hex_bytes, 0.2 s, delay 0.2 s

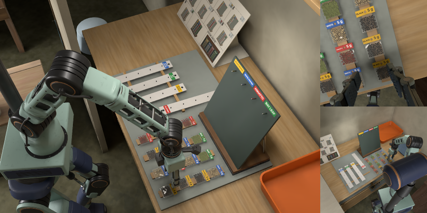R 4 1208 596, 0 100 1, 35 1 -94, 57. Base. Camera 1303, -2 80 60, 100 3 0

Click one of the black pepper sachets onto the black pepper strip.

7FE80680D80080080095B800800800
